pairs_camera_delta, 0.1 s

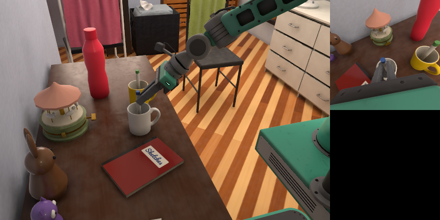R -81 -37 868, -70 58 42, 2 -58 82, 12. Camera 1353, 1 -82 -58

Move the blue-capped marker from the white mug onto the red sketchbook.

position x=+0 y=-2 z=-1 rotation rx=+0.0 ry=+0.0 rz=+0.1 grip=-2
